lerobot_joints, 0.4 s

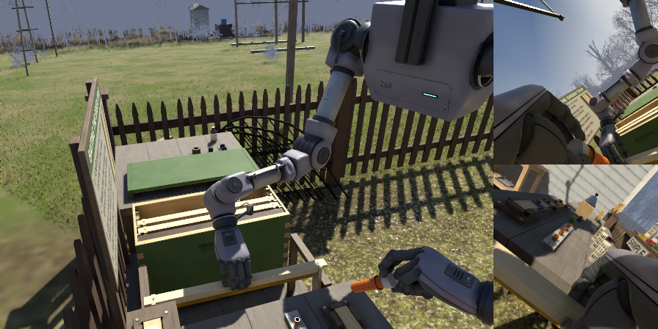R joints 24 -5 69 42 -77 -73, 556 -87 83, 7 20 -98, 32 92 21, 21, tips 15 29 124, 22 65 125, 5 65 125, -12 65 122, -31 61 109. L joints 7 43 99 122 -74 -79, 457 245 294, 21 -69 -69, -7 70 -71, 16, tips 15 -31 124, 22 -60 124, 5 -63 125, -12 -43 56, -28 -40 51. Torso joints 606. Base. Camera 956 468 783, -53 -70 -47, -80 61 -1
{"right_j1.pos": 24.4, "right_j2.pos": -4.6, "right_j3.pos": 69.2, "right_j4.pos": 42.4, "right_j5.pos": -76.7, "right_j6.pos": -73.1, "right_grip.pos": 22, "right_thumb_x.pos": 15.0, "right_thumb_y.pos": 28.7, "right_thumb_z.pos": 123.9, "right_index_x.pos": 22.1, "right_index_y.pos": 65.1, "right_index_z.pos": 124.6, "right_middle_x.pos": 5.0, "right_middle_y.pos": 65.0, "right_middle_z.pos": 124.8, "right_ring_x.pos": -12.4, "right_ring_y.pos": 64.9, "right_ring_z.pos": 122.1, "right_little_x.pos": -31.0, "right_little_y.pos": 61.1, "right_little_z.pos": 109.4, "left_j1.pos": 7.2, "left_j2.pos": 42.9, "left_j3.pos": 99.4, "left_j4.pos": 122.3, "left_j5.pos": -73.6, "left_j6.pos": -78.7, "left_grip.pos": 16, "left_thumb_x.pos": 15.2, "left_thumb_y.pos": -30.9, "left_thumb_z.pos": 124.3, "left_index_x.pos": 21.6, "left_index_y.pos": -60.1, "left_index_z.pos": 124.2, "left_middle_x.pos": 5.0, "left_middle_y.pos": -63.0, "left_middle_z.pos": 124.7, "left_ring_x.pos": -11.8, "left_ring_y.pos": -42.8, "left_ring_z.pos": 55.6, "left_little_x.pos": -27.8, "left_little_y.pos": -40.4, "left_little_z.pos": 50.7, "t1.pos": 605.5, "forward.pos": 0.0, "left.pos": 0.0, "turn_left.pos": 0.0}

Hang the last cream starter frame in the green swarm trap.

{"right_j1.pos": 24.6, "right_j2.pos": -5.8, "right_j3.pos": 87.3, "right_j4.pos": 39.9, "right_j5.pos": -90.4, "right_j6.pos": -60.8, "right_grip.pos": 7, "right_thumb_x.pos": 19.1, "right_thumb_y.pos": 63.9, "right_thumb_z.pos": 107.9, "right_index_x.pos": 20.3, "right_index_y.pos": 47.2, "right_index_z.pos": 117.9, "right_middle_x.pos": 5.0, "right_middle_y.pos": 53.7, "right_middle_z.pos": 120.1, "right_ring_x.pos": -11.4, "right_ring_y.pos": 58.4, "right_ring_z.pos": 120.2, "right_little_x.pos": -31.4, "right_little_y.pos": 60.9, "right_little_z.pos": 109.5, "left_j1.pos": 7.2, "left_j2.pos": 42.9, "left_j3.pos": 99.3, "left_j4.pos": 122.2, "left_j5.pos": -73.6, "left_j6.pos": -78.7, "left_grip.pos": 1, "left_thumb_x.pos": 20.3, "left_thumb_y.pos": -66.0, "left_thumb_z.pos": 109.0, "left_index_x.pos": 20.6, "left_index_y.pos": -42.2, "left_index_z.pos": 116.3, "left_middle_x.pos": 5.0, "left_middle_y.pos": -45.5, "left_middle_z.pos": 116.0, "left_ring_x.pos": -11.6, "left_ring_y.pos": -42.2, "left_ring_z.pos": 56.1, "left_little_x.pos": -27.4, "left_little_y.pos": -39.6, "left_little_z.pos": 51.4, "t1.pos": 605.6, "forward.pos": 0.0, "left.pos": -0.2, "turn_left.pos": 0.0}
